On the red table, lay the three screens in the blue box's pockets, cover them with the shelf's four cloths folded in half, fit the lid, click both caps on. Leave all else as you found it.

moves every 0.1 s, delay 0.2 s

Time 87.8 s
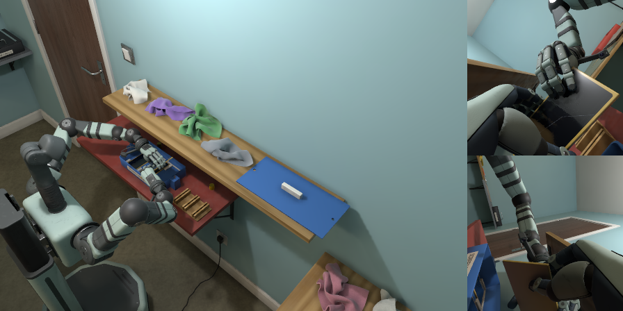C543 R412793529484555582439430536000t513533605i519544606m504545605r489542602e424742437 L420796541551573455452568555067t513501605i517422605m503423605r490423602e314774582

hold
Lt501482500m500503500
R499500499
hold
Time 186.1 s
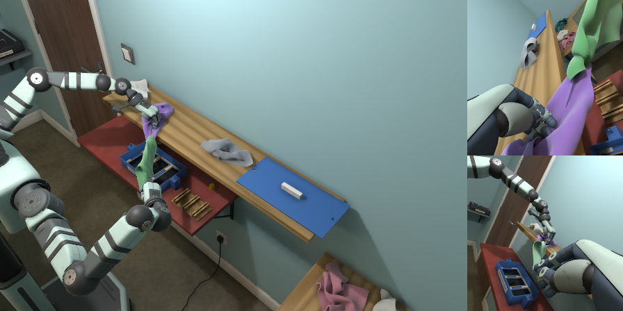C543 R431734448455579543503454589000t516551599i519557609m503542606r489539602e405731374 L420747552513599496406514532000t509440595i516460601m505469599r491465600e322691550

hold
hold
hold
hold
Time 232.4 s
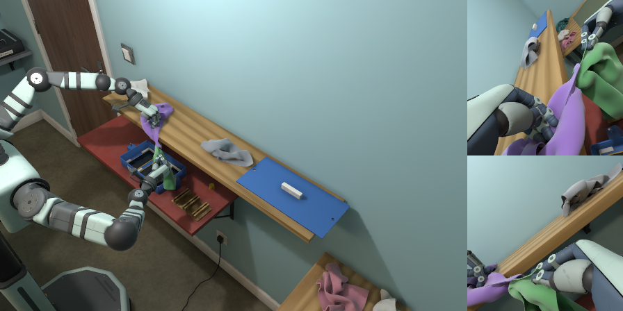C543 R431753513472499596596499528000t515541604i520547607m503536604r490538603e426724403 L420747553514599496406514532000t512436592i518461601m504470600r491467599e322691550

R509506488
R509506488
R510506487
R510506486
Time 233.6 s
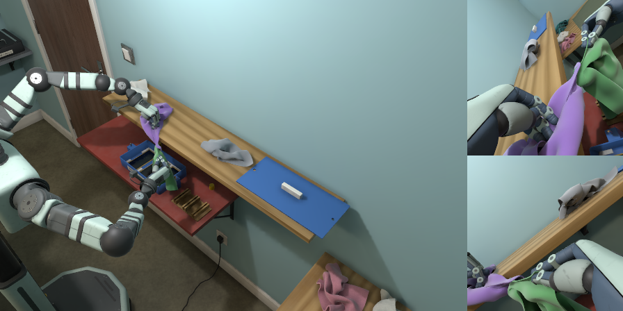C543 R431753510472499596596499528000t515541604i520548607m503536604r490538603e424725399 L420746552514599495407515532000t513435592i519458603m504469600r491466600e322691551

hold
hold
hold
hold
hold
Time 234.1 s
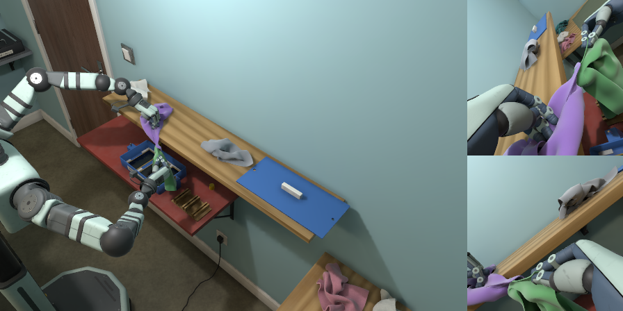C543 R431753510472499596596499528000t515541604i520548607m503536604r490538603e424725399 L420746552514599495407515532000t512435592i519458603m504469600r491466600e322691551

hold
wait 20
R510507491
R509506494
R508506497
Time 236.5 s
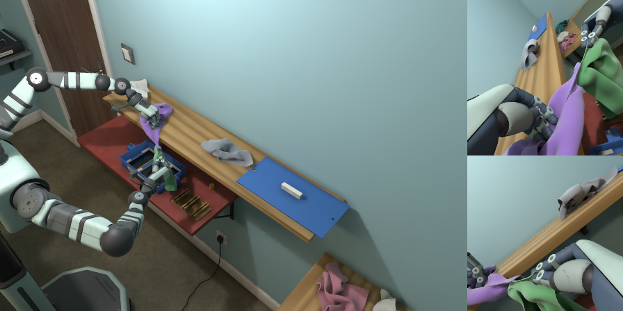C543 R431753510472499596596499528000t515541604i520548607m503536604r490538603e424725399 L420746552514599495407515532000t512435592i519458603m504469600r491466600e322691551

R507505500
R506504503
R504503506
R502503508
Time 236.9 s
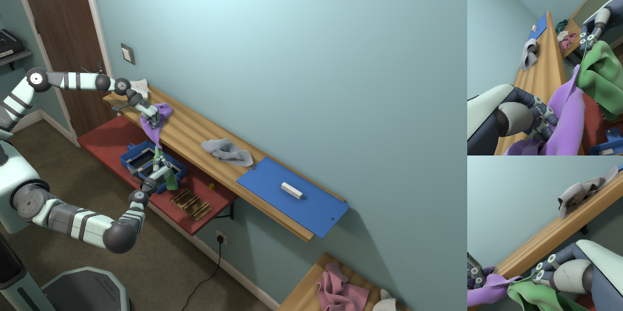C543 R432753512473499596596499527000t515541604i520548607m503536604r490538603e425725402 L420746552514599495406515532000t512435592i518459602m504470600r491466600e322691551

R501503511
R500502513
R499501514 Lm500499501
R498501514
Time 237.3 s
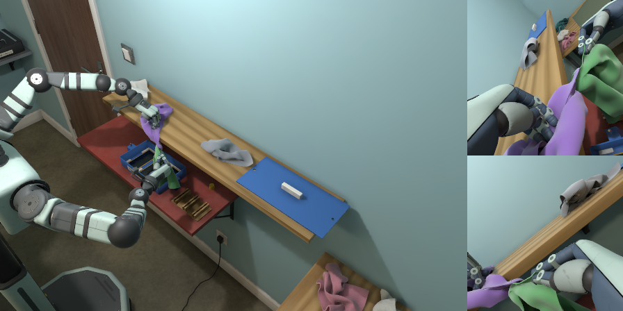C543 R432754515474499596596499526000t514542604i520547607m503536604r490538603e427724407 L420747552514599496406514532000t512436592i518461601m504471599r491467599e322691551

R499500513
R499500511 Lr499498501
R499500508 Li499506498
R499501506
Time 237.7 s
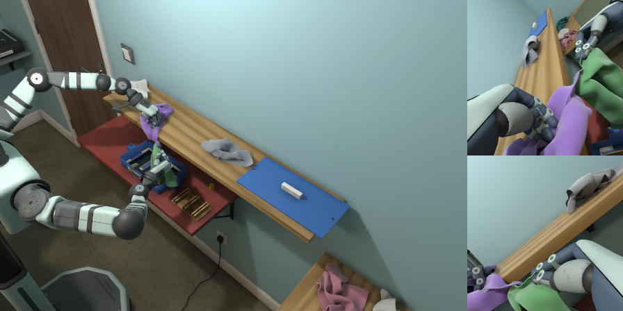C543 R431753520474499597597499526000t514542604i520547607m503536604r490538603e428723412 L420747553513599496406514531000t512436592i518463600m504471599r491467599e322691551

Lr500499501
hold
R500500503
hold
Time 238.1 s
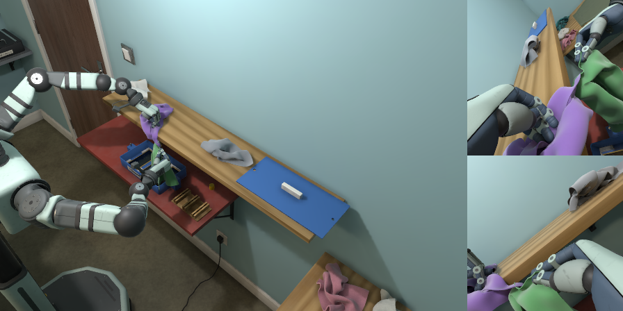C543 R431754521474499597597499526000t514542604i520547607m503536604r490538603e429722414 L420747553513599497406514531000t512436592i518463600m504471598r491467599e322691551

Lr499498501
hold
hold
L496521506r500499501
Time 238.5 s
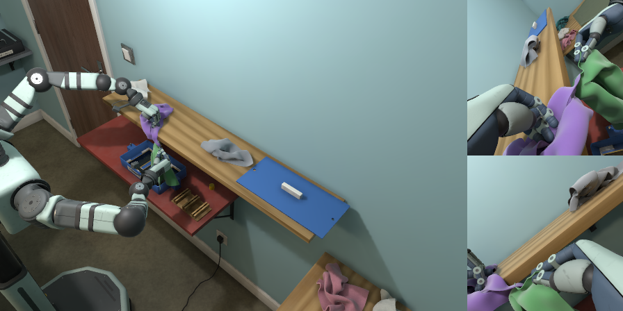C543 R431753521474499597597499526000t514542604i520547607m503536604r490538603e429722415 L420747553513599497406514531000t512436592i518463600m504471598r491467599e322691551

L496519506
L496516506
L496512505
L497507505
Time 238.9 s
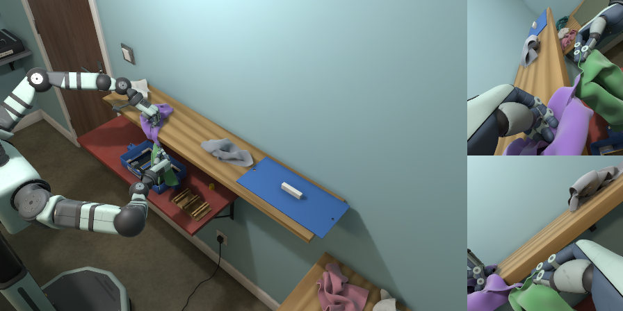C543 R431754521474499597597499526000t514542604i520547607m503536604r490538603e429722415 L420747554513599497406513531000t512436592i518463600m504471599r491467599e322691551

L497504504
R499500500 L497502502i499507497
L497501501
hold
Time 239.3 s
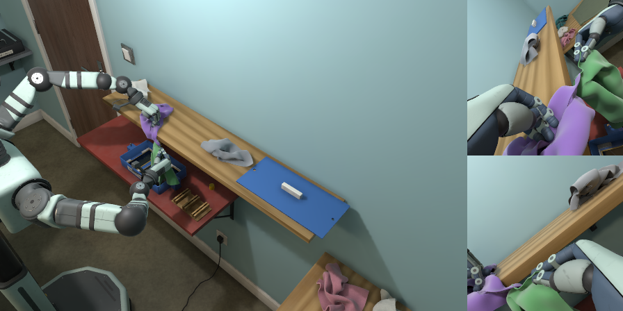C543 R431754522474500597597500526000t514542604i520547607m503536604r490538603e429722414 L420746555511599496406512531000t512436592i518462601m504470600r491466600e322691550

Lt506495497
hold
hold
L498501501
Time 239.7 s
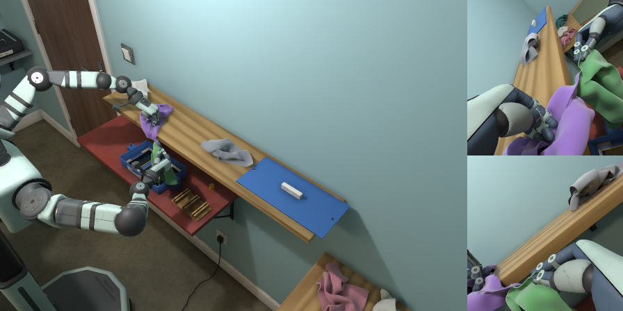C543 R431754522474499597597500526000t514542604i520547607m503536604r490538603e429722414 L419746555511599496406512531000t510436592i516461601m504470600r491466600e322690550

L497499501t505505503i501502499m499492503r499493502
L495495501t500528511i500484504m499473508r498482504
L492491501t500548513i501472504m499461507r498469503
L488485501500500499500t499552513i501469503m498461505r500471501
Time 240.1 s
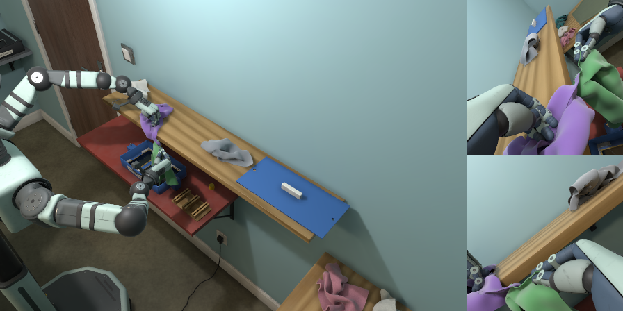C543 R431754522474499597597500526000t514542604i520547607m503536604r490538603e429722414 L419746555511599496405511531000t511436592i517460602m504469600r490462601e321690550

L485480501t497550514m498467504r501482499
L484477501500500499500t498547515i502471504r501491499
L483476501t503526502i499490500m501491500r500495499
L483476502500500499500
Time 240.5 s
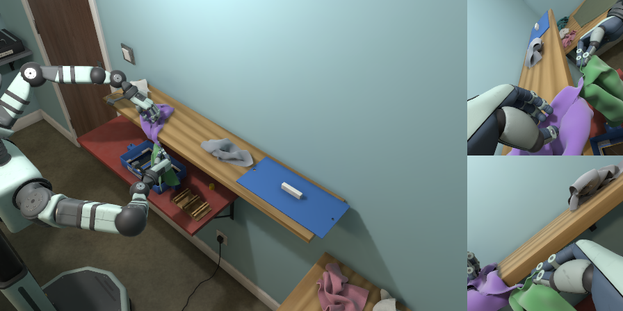C543 R431754522474499597597500526000t514542604i520547607m503536604r490538603e429722414 L414739556512599496406512531030t510476604i518433605m502433605r490432603e317686551

L483477502
L484478502
L485480502t500501500
L488483501
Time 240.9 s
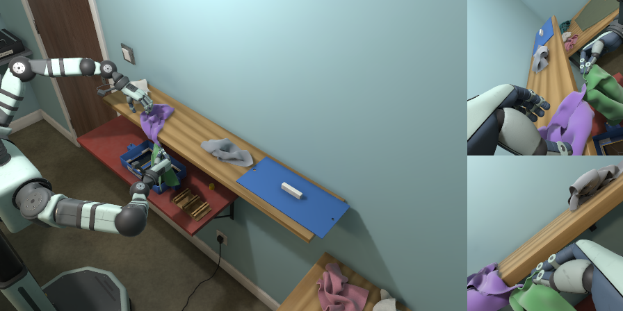C543 R431754522474499597597500526000t514542604i520547607m503536604r490538603e429722414 L408729556513599496406513531052t513493605i518428605m503429606r489428602e309680550

L491488501500500499500
L494492501
L496496500
hold
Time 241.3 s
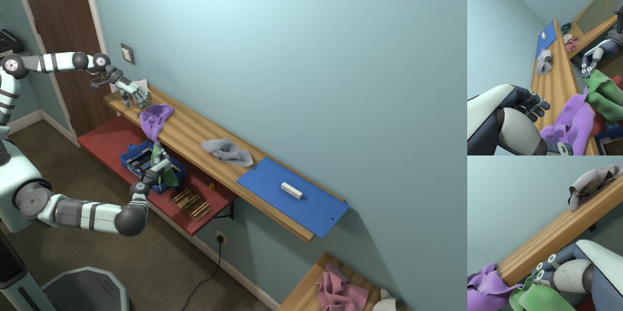C543 R431754522474499597597500526000t514542604i520547607m503536604r490538603e429722414 L404722557514599496406514530052t513493605i518428605m503428606r489428602e304677550

hold
hold
hold
hold
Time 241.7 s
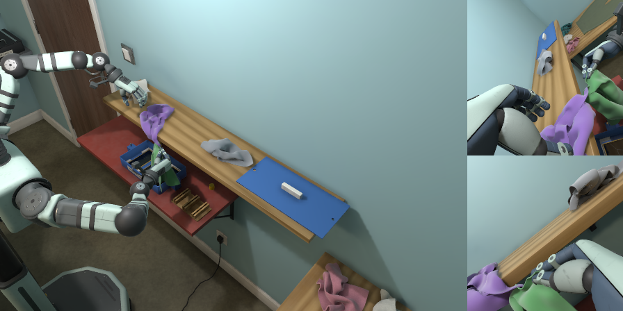C543 R431754522474500597597500526000t514542604i520547607m503536604r490538603e429722414 L404722557514599496406514530052t513493605i518428605m503428606r489428602e304677549

hold
hold
L497500501
hold
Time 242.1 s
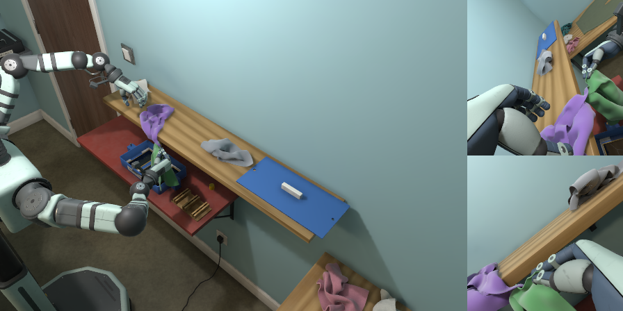C543 R431754522474499597597500526000t514542604i520547607m503536604r490538603e429722414 L404722557514599496406514530052t513493605i518428605m503428606r489428602e304677549

hold
hold
hold
hold
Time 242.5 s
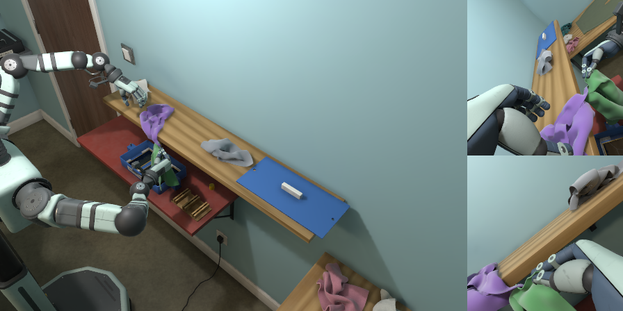C543 R431754522474499597597500526000t514542604i520547607m503536604r490538603e429722414 L403722557514599496406514530052t513493605i518428605m503428606r489428602e304677550

hold
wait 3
R498498500 L497499500
R498495500 L495498500498498499500
R497492499499499500500 L493497501496497499500
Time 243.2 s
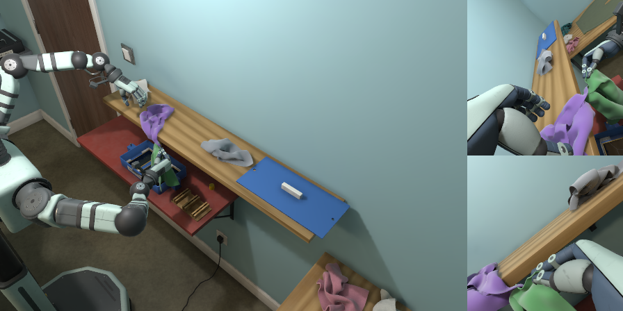C543 R431754522474500597597500526000t514542604i520547607m503536604r490538603e429722414 L403722557514599496406514530052t513493605i518428605m503428606r489428602e303677550

R497489499498498499500 L491496502494495498500
R497487500 L489496501492494498500
R496485500498498499500 L487495502491493497500
R496484499498498499500 L487495503490493497500
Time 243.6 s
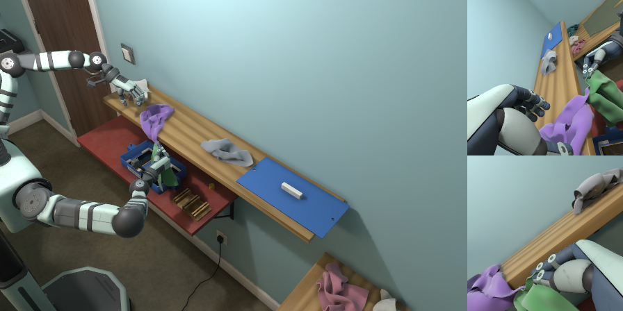C543 R431750521472501596596499528000t514542604i520547607m503536604r490538603e428720411 L401721557516598490405518524052t513493605i518428605m503428606r489428602e300677551

R497483499498498499500 L487494502490492497500
R497483499498498500500 L487495502490492498500
R496483499498498499500 L487495502490493498500
R497483499498498499500 L487495502490493497500
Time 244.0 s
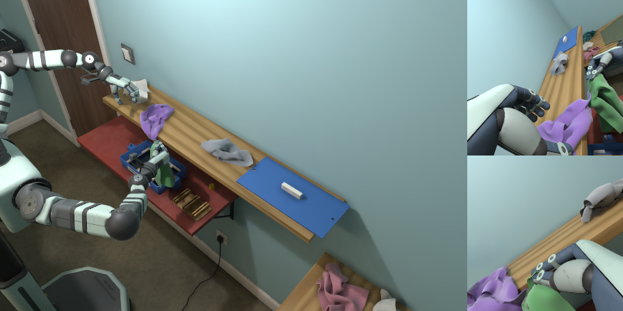C543 R430744521470504595595499530000t514542604i520547607m503536604r490538603e426717407 L396719558522595478404525509052t513493605i518428605m503428606r489428602e292678556

R497484500498498499500 L487495502490492497500
R496483500498498499500 L486495502490492497500
R496483499498498499500 L486495502490492497500
R497483499498498499500 L487495501490492497500
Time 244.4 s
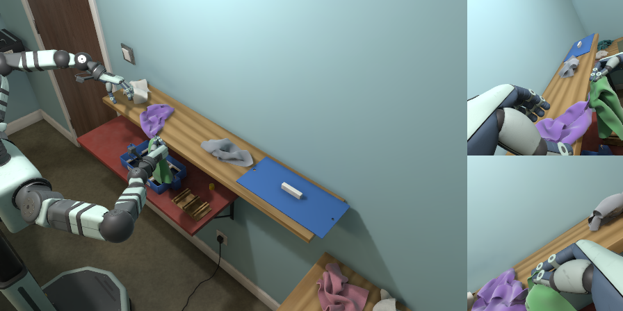C543 R429737521467507594594499533000t514542604i520547607m503536604r490538603e423713403 L391717558529590467404529494052t513493605i518428605m503428606r489428602e284681559

R497483499498498499500 L487495501491493498500
R497484499498498499500 L487495502491493498500
R497484499498498499500 L487496502490492497500
R496483499498498499500 L488496501490492497500
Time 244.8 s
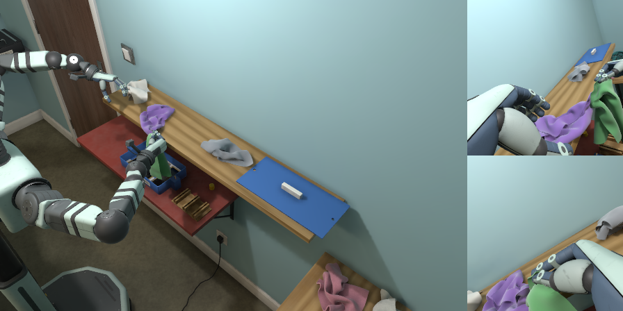C543 R428730521464510593593499536000t514542604i520547607m503536604r490538603e421710400 L386715559537583458407531479052t513493605i518428605m503428606r489428602e275683561

R495483499498498499500 L489497500490493497500e486511506
R494484500498498500500e497493499 L489498500490493497500e486512506
R493484501498498500500e498493500 L491499500490492498500e488510504
R492484501498498499500e498494501 L492499499490492498500
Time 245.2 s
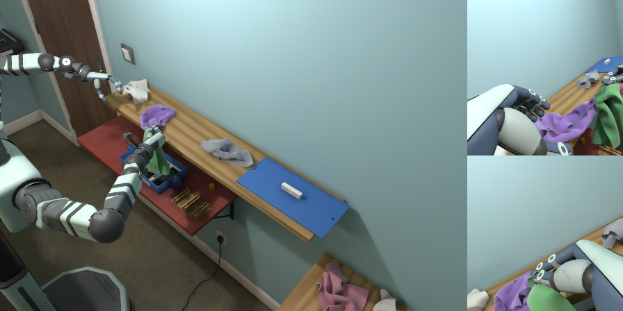C543 R426723521461513591592499539000t514542604i520547607m503535604r490538603e419707398 L382713559546574451412530463052t513493605i518428605m503428606r489428602e268687563

R491484500498498499500e499497501 L493499498491492497500
R491485500498498499500e500498501 L493500498491492497500
R491485501498498499500e500496502 L493500498490493497500
R491484501498498499500e499494503 L493501498490493497500
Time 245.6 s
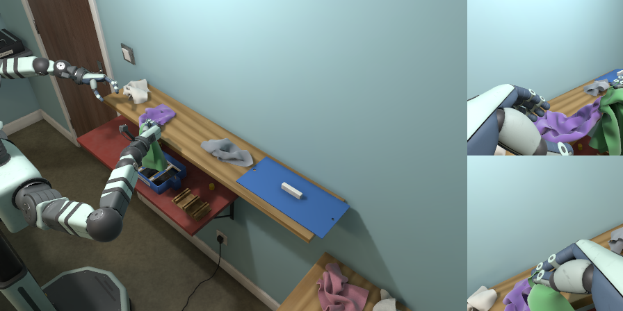C543 R423716521459516590591499542000t514542604i520547607m503535604r490538603e418705397 L379713559555564447419527448052t513493605i518428605m503428606r489428602e262692565

R491484501498498499500e499494503 L493501498490492497500
R491484501498498499500e500495504 L493500498490492498500
R491485501498498499500 L493500497490493498500
R491484501498498499500 L494501497490493497500
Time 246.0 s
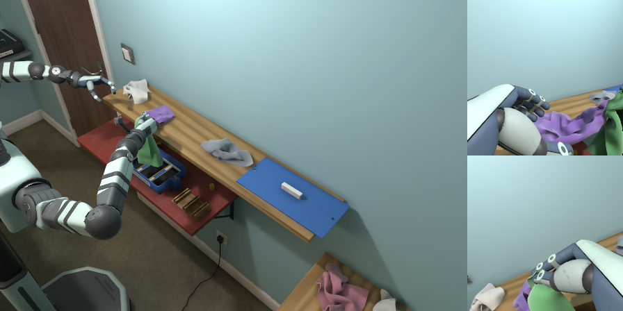C543 R420710522456520588589499545000t514542604i520547607m503535604r490538603e418704398 L377713558564553445427522435052t513493605i518428605m503428606r489428602e257695565

R490484501498497499500e500494505 L494501497490492497500
R491484501498498499500 L493501498491492497500
R492485500498498500500 L493500498491492497500
R491484500498498499500e498493505 L493500497490493498500
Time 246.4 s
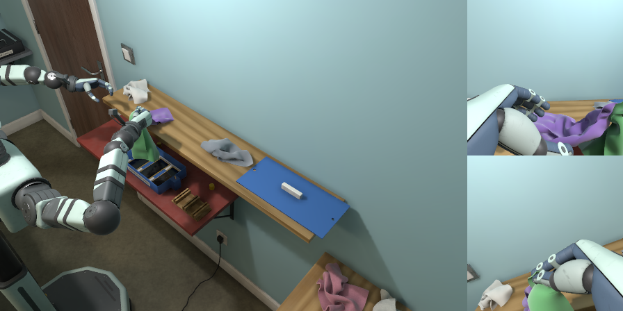C543 R416703523453523585588499548000t514542604i520547607m503535604r490538603e417701400 L375713557573542446436514425052t513493605i518428605m503428606r489428602e254698565

R491485500498498499500e500496506 L494500496491493498500
R492487501 L495500497492493498500
R494489500499499500500 L496500498493495498500
R495492500499499499500 L496500498495496498500
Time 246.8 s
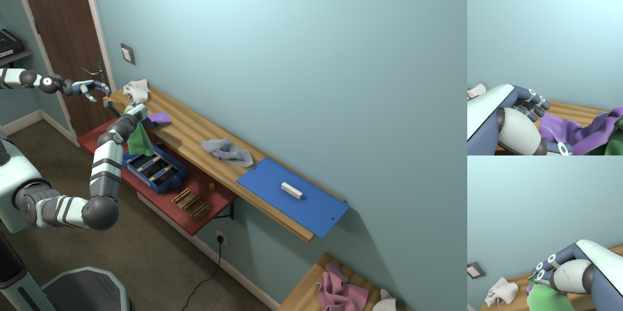C543 R412697523451526583586500551000t514542604i520547607m503535604r490538603e417698401 L373713557580532449445505416052t513493605i518428605m503428606r489428602e251700565

R496495500 L497500499497498499500
R498497499500499500500 L498500499499499500500
hold
L500499498500500500500
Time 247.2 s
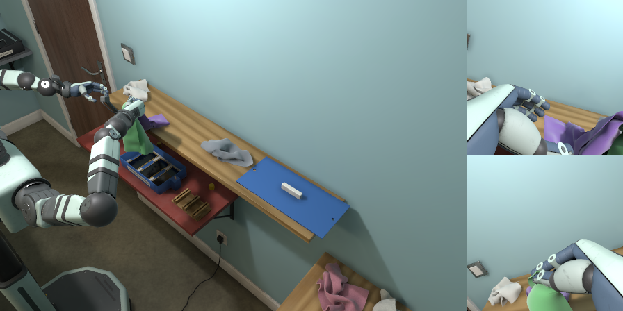C543 R411694524451527583586500551000t514543604i520547607m503535604r490538603e416695402 L372713556583527451449500414052t513493605i518428605m503428606r489428602e250700565

hold
L499499499
hold
hold
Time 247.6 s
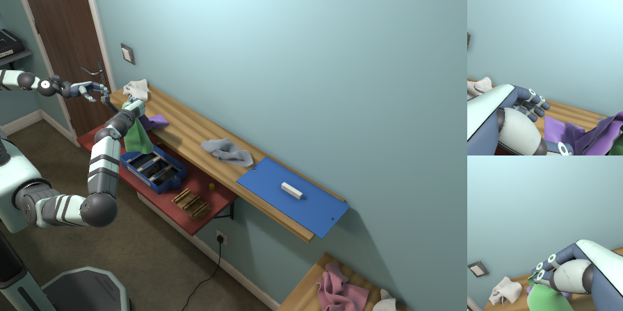C543 R411694523450527582585500552000t514543604i520547607m503535604r490538603e416696402 L372713556583527452450500414052t513493605i518428605m503428606r489428602e250700565

hold
hold
hold
R498498498
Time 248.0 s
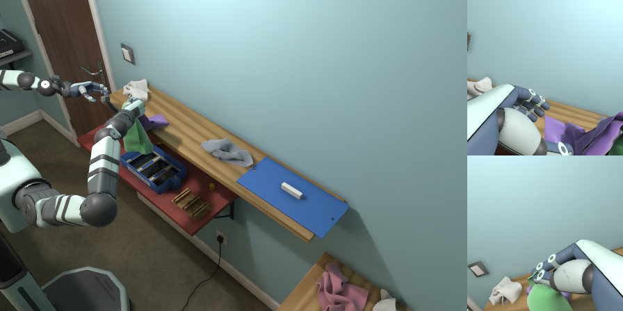C543 R411694523450527582585500552000t514543604i520547607m503535604r490538603e416696402 L372713556583527452450500414052t513493605i518428605m503428606r489428602e250700565

R498498496 L500499498
hold
hold
hold
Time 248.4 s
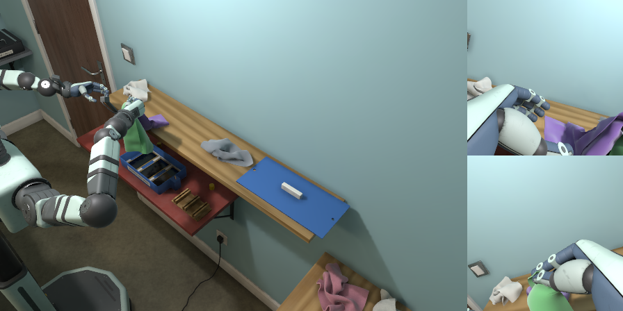C543 R411694523450527582585500552000t514543604i520547607m503535604r490538603e416696402 L372713556583527452450500414052t513493605i518428605m503428606r489428602e250700565

hold
hold
hold
hold
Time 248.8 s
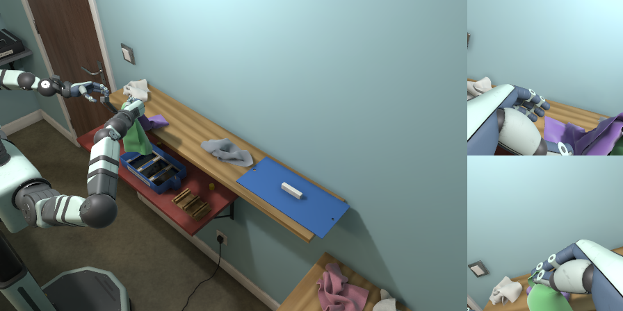C543 R411694523450527582585500552000t514543604i520547607m503535604r490538603e416696402 L372713556583527452450500414052t513493605i518428605m503428606r489428602e250700565

R499499499
hold
hold
hold
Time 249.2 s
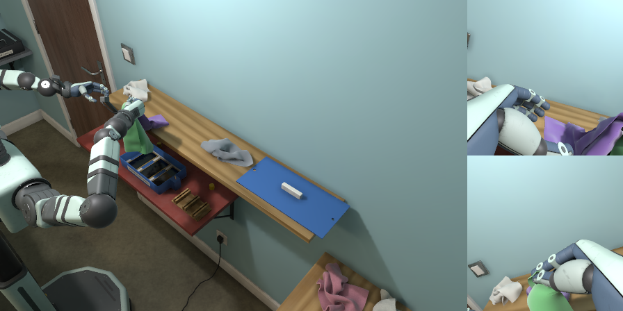C543 R411694523450527582585500552000t514543604i520547607m503535604r490538603e416696402 L372713556583527452450500414052t513493605i518428605m503428606r489428602e250700565

hold
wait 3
L499500499t500499500i500502500m500502500r500502500
R498499499500501500500e503502502 L498501499499500499500t500496500i500505500m500505500r500505500
R498498499500502500500e503502503 L498504499498501497500i500505500m500505500r500505500
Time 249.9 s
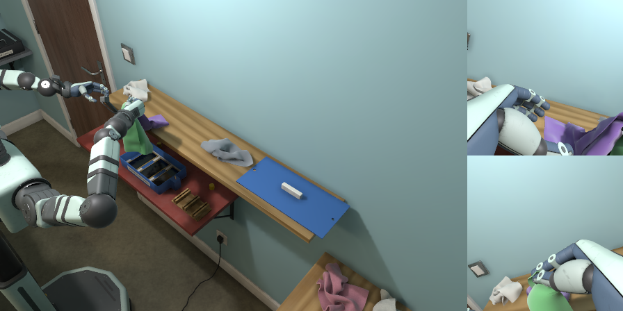C543 R411694523450527582585500552000t514543604i520547607m503535604r490538603e416696402 L372713556583527452450500414052t513493605i518428605m503428606r489428602e250700565

R498498500500503500500e502500503 L497507499496501496500t500496500i500505500m500505500r500505500
R496497501501505500500 L496510498494502494500t500496500i500504500r500504500
R494495501501506500500 L495513497492503492500t500496500m500502500
R494494500501507500500 L495516497491503490500t500493499i500504500m500503499
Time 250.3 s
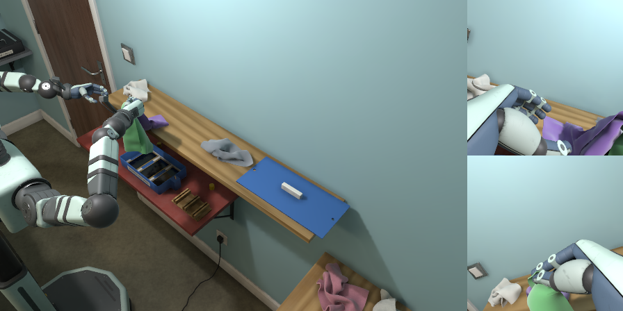C543 R411693523452527584587500550000t514542604i520547607m503535604r490538603e417696402 L372715556584523450449499414044t513490605i517433605m503434606r489433602e249703566

R494494500501508500500e498491507 L495518497490503489500t499500500i500501500m500501500
R495494501502508500500 L495518496490503489500t499500500i500499500
R496495501502508500500 L495518496490503490500t500501500
R495494500501508500500m501493496e496488510 L495518496490504490500i500499500
